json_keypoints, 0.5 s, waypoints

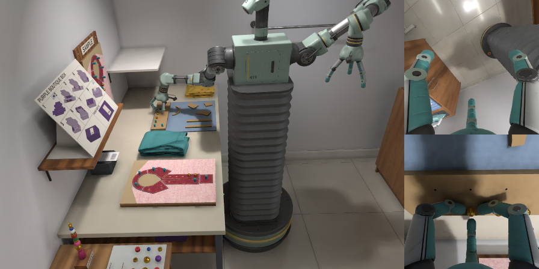R -327 -612 28, -1 -31 -95, 85 -50 16, 26, tips 0 -21 132, 18 11 133, -18 10 132. L 307 331 481, 0 0 -100, 0 -100 0, 142, tips 0 82 147, 71 -41 147, -71 -41 147. Base. Camera 1600 -279 1073, -84 -2 -55, 1 100 -5
{"right": {"points": [-325.6, -574.1, 141.7, -346.1, -600.1, 24.1, -306.9, -623.0, 31.3], "thumb": [0.0, -20.9, 132.2], "index": [18.0, 10.7, 132.8], "middle": [-18.4, 10.3, 132.4]}, "left": {"points": [307.0, 331.5, 601.1, 306.9, 250.2, 481.3, 306.9, 412.3, 481.0], "thumb": [0.0, 82.0, 146.6], "index": [71.1, -41.0, 146.5], "middle": [-71.1, -41.0, 146.5]}, "base": [0.0, 0.0, 0.000]}

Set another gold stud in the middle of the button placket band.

{"right": {"points": [-325.4, -580.7, 135.4, -338.2, -606.5, 18.0, -313.9, -620.9, 22.0], "thumb": [0.0, -13.5, 132.5], "index": [10.1, 6.2, 132.5], "middle": [-10.2, 5.9, 132.6]}, "left": {"points": [307.3, 331.5, 601.1, 307.3, 250.3, 481.2, 307.3, 412.4, 481.0]}, "base": [-0.1, 0.0, 0.000]}
